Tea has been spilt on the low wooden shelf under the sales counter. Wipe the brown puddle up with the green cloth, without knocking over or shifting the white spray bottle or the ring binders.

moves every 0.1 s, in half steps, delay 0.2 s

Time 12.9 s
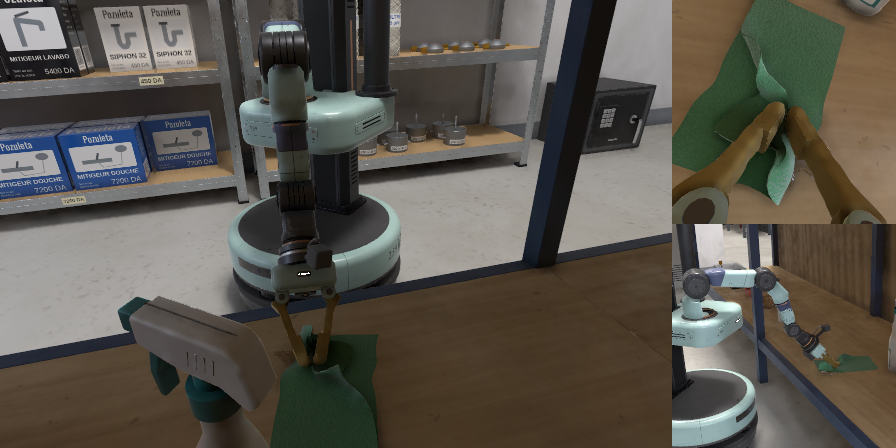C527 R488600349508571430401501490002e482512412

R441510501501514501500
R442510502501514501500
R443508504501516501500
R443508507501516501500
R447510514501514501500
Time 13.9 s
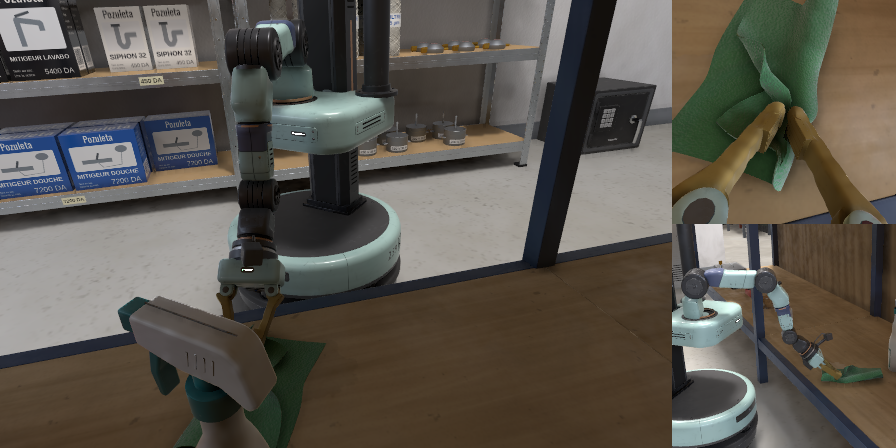C527 R467600354494571430400500508002e471510411

R578508507501480499500
R579508506501478499500
R581510504503478497500
R580510507504480499500
R579508508503480500500
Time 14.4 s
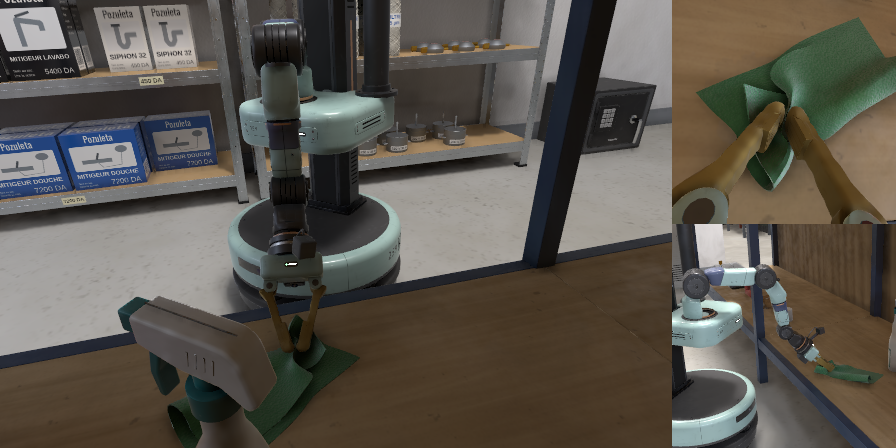C527 R485600356505571430400499492002e480509411

R580508507501478499500
R583506507501478499500
R593498503501476499500
R600492499501476499500
R603486497500476497500
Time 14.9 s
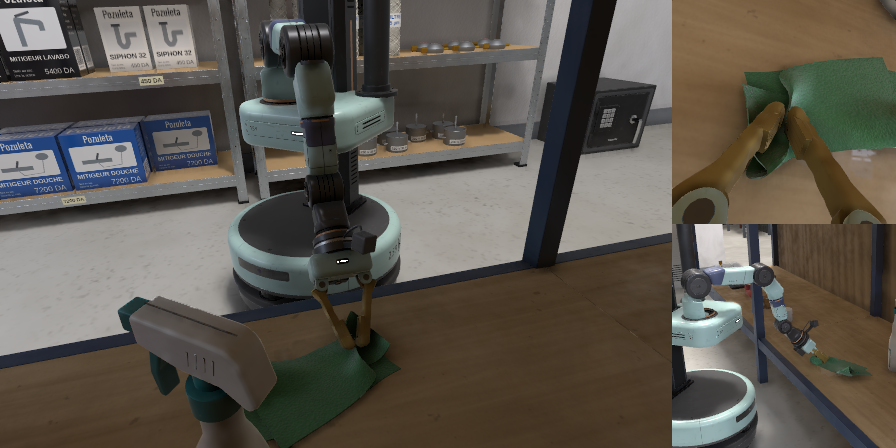C527 R506600357517572432403499474002e490510413

R602484498500476497500
R599490509501476499500
R591500519501478499500
R571506524499482499500
R549506520499486499500
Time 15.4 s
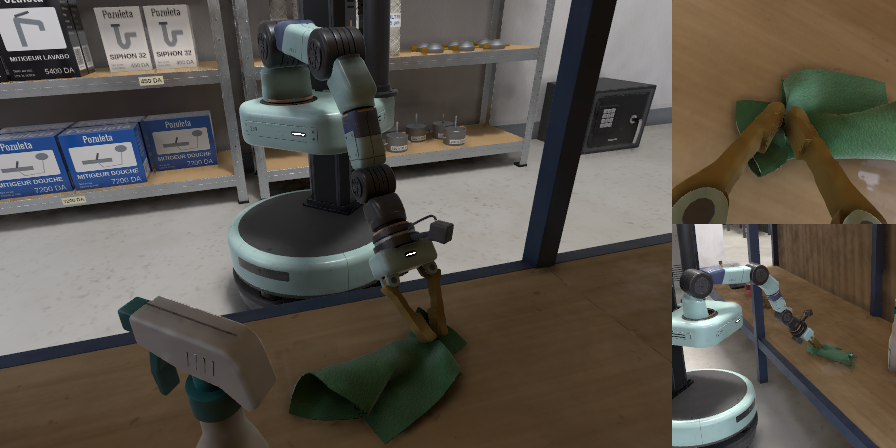C527 R533598357531572438411500455002e501511417

R526504514
hold
hold
hold
hold
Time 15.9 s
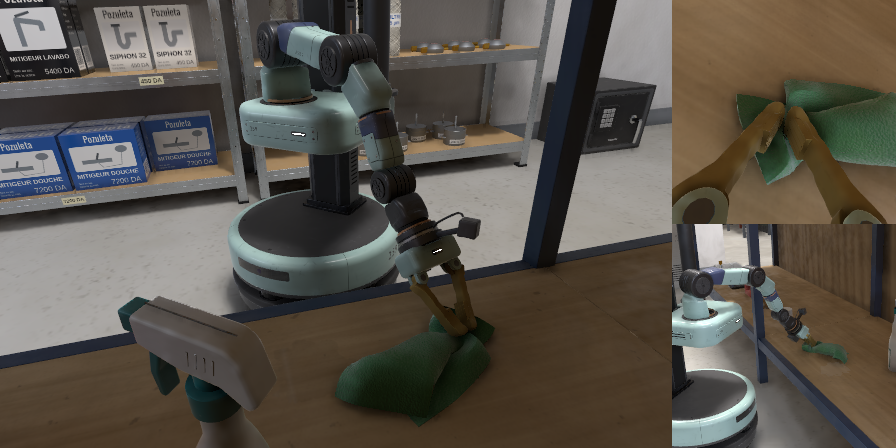C527 R542599361536572441415500448002e506514420

hold
hold
hold
hold
hold
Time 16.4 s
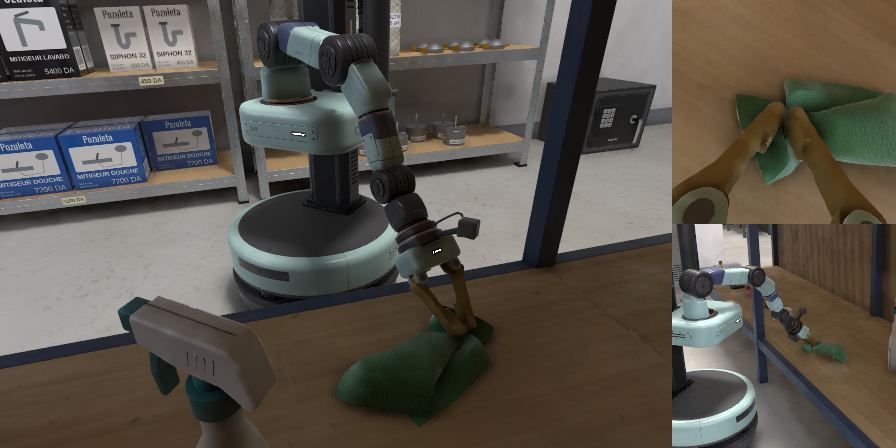C527 R542599361536572441415500448002e505514420

R500500500500498500540
R500498500500498500540
R500498500500500500540
R499498501500500500540
R500496503500500500540
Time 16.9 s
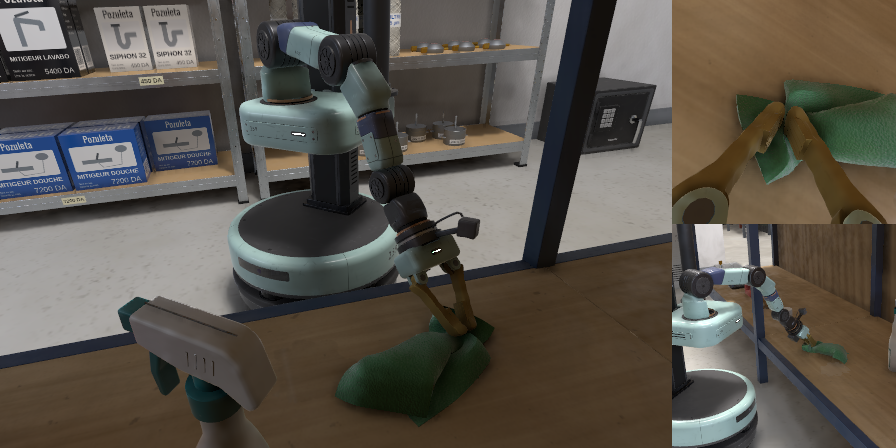C527 R542599361537572441415500447002e505514420

R500494503500500500540
R494482508500500500532
R490468515500500500538
R484454526
R479446536500500500508
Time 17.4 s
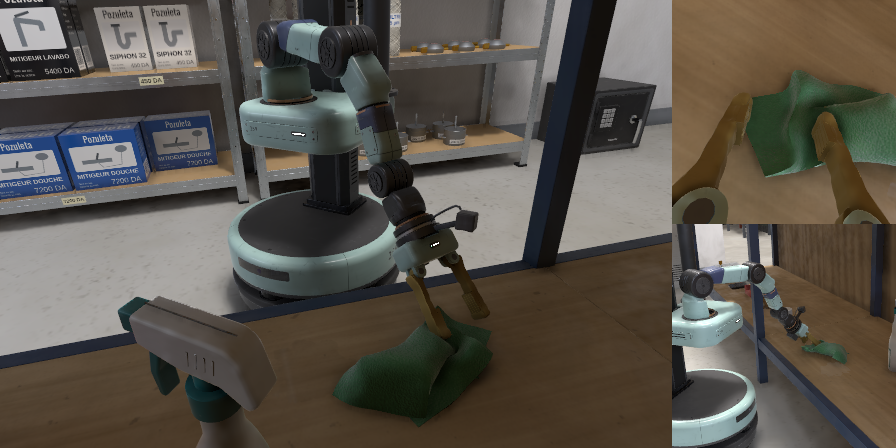C527 R541596362536572441415500447074e505511420

R470442547
R464442558501500499508
R461446561
R464454558500500500503
R473466544
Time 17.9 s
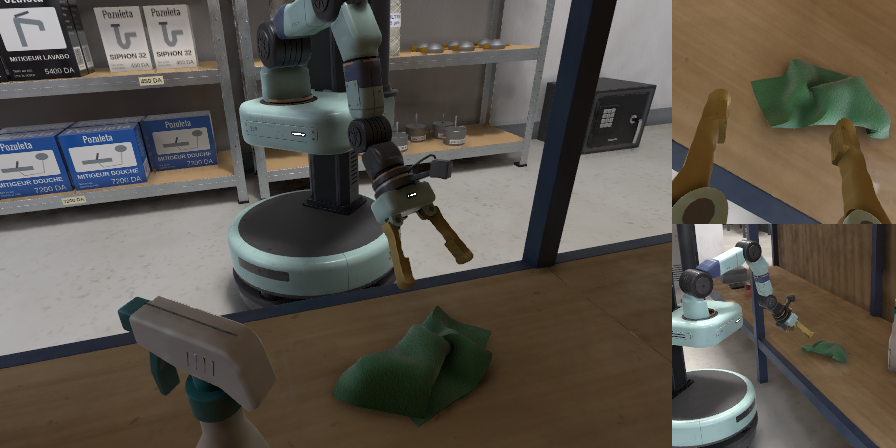C527 R533581374537572441415500447097e504492422

R482476531
R491488514
hold
hold
R511500512500496500500
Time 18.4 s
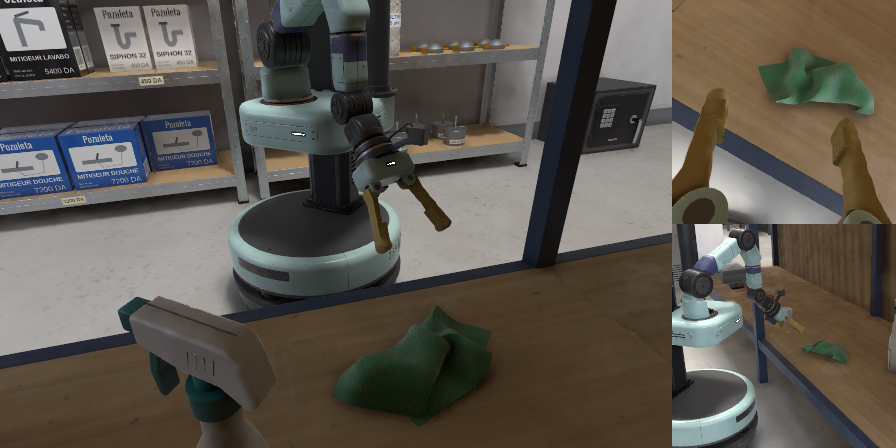C527 R528574383537572441415500447100e501481426

R523500525500490500500
R536500535500486500500
R547500544500482500500
R551500548500478500500
R548500546501480499500
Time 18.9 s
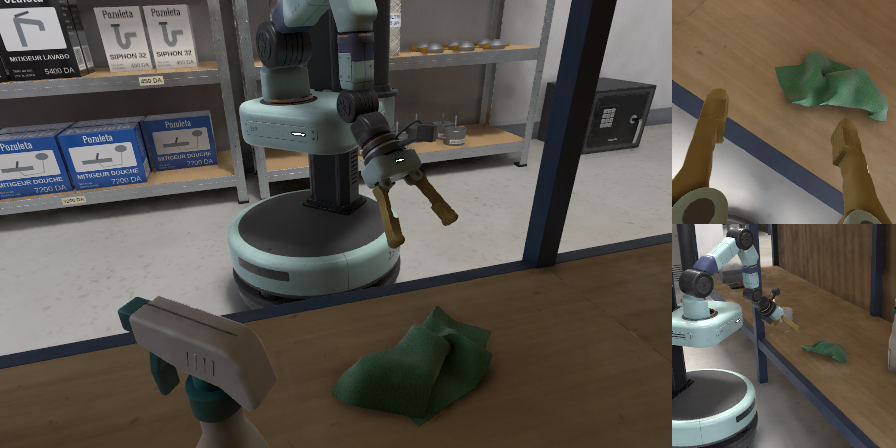C527 R534574389541572444419500441100e504481428

R537500537501484499500
R526500525500488500500
R512500513
hold
hold
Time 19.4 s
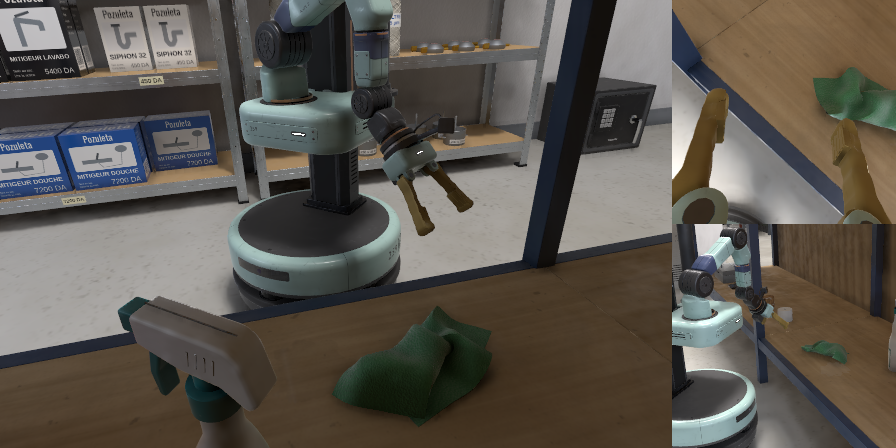C527 R544574398548572450429499430100e509481433

hold
hold
hold
hold
hold
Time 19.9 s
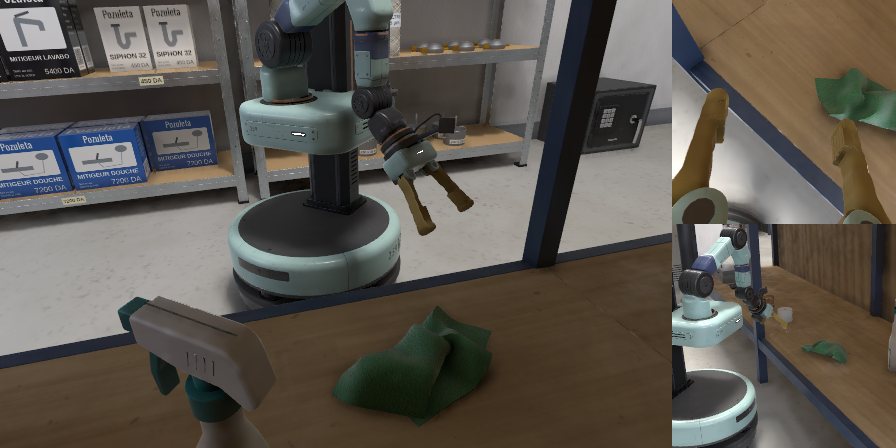C527 R544574398549572450429500430100e510481433

hold
hold
hold
hold
hold
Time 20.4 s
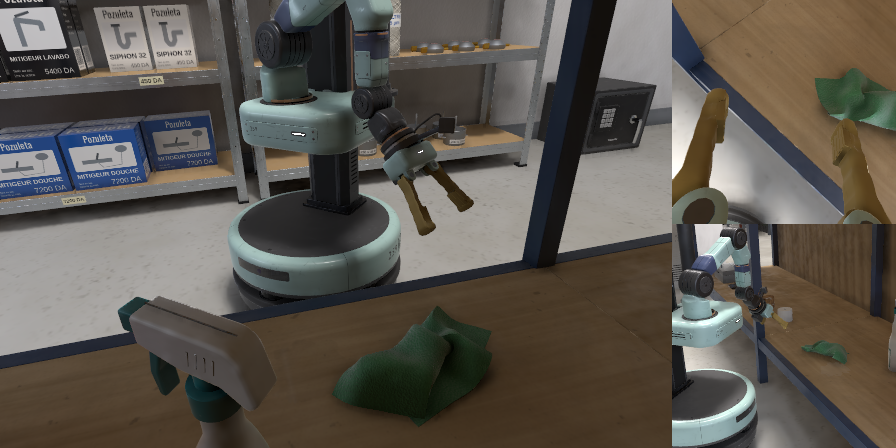C527 R544574398549572450429500430100e510481433

hold
hold
hold
hold
hold
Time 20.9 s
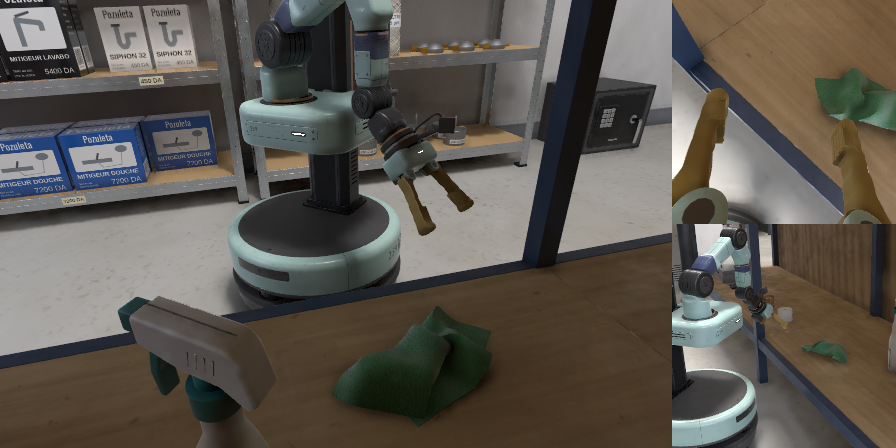C527 R544574398549572450429500430100e510481433

done
